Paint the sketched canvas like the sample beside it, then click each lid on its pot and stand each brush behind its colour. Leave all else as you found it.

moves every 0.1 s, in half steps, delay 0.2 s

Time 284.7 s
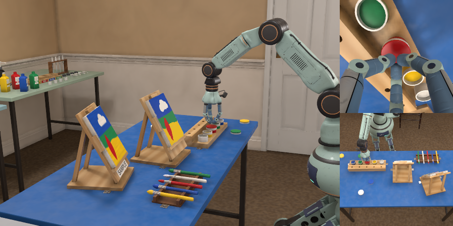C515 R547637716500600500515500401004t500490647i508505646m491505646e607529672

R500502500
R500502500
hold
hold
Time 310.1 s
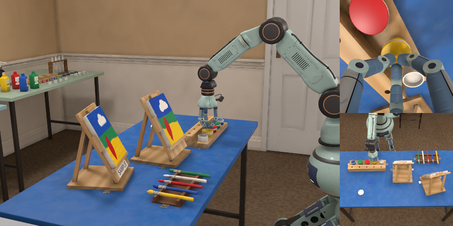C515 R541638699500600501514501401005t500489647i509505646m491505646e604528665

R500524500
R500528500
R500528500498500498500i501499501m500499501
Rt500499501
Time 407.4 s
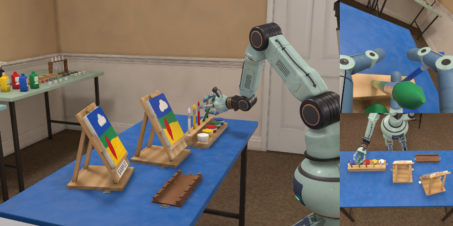C515 R541624740428523565567500574038t500473647i523514647m476513646e595534658

R515504483
R521504477
R521504477
R519504477
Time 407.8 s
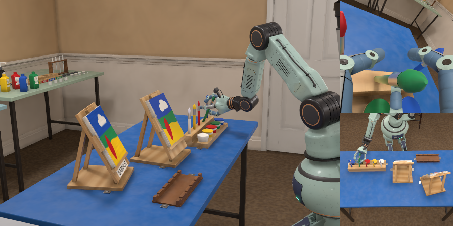C515 R543624738428523565567500574040t500472647i524514647m476514646e596533658

R517504477
R514502486
hold
hold
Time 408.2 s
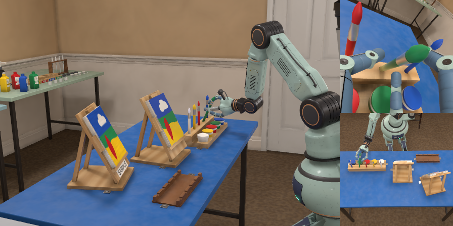C515 R547625733428523565567500574040t500472647i524514647m476514646e597532657

hold
R498502498t500505500i496497500m504498500
Rt500511500i490494500m509495500
Rt500512500i490494500m510495500
Rt500503499i496498499m503498499
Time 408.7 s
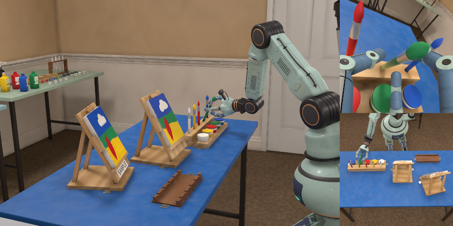C515 R547625733428523565567500574036t500475647i523513647m477513646e597532657

Rt500503498i496498498m504498498
Rt500502499i498499499m501499499
Rt500504499i496498499m504498499
Rt500503500
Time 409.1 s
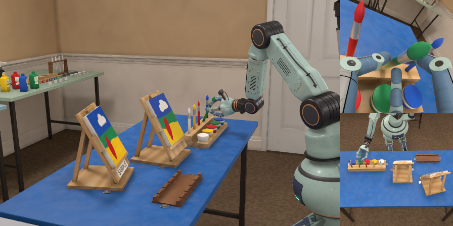C515 R547625733428523565567500574019t500483646i515509646m484509645e597532657

Rm502499500
hold
hold
R496498502496496496500t500503499i497498499m503498499
R494494506494494490500t500506498i493496497m507495497
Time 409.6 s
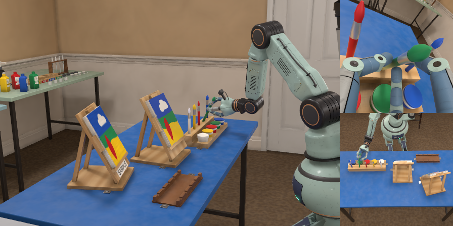C515 R547625733428523565567500574015t500485646i513508645m486508646e597532657

R494494508492494488500t500507497i492495496m508494496
R492494510492494486500t500508497i492495496
R492494508490494486500m506493496
R492494508490494488500t500506497i498497498m501495498
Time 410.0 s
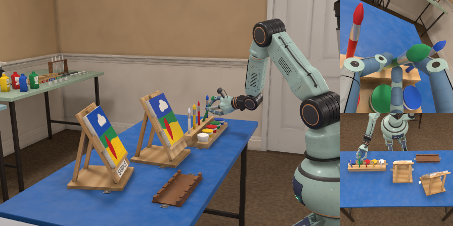C515 R546625733427530562564499577012t500486646i511507645m488509645e598529655

R492494508490492488500t500505498i499497499m500495499
R492496508492492488500t500504498i500497499m499495499
R492496508492494488500t500505497
R492496508490494486500
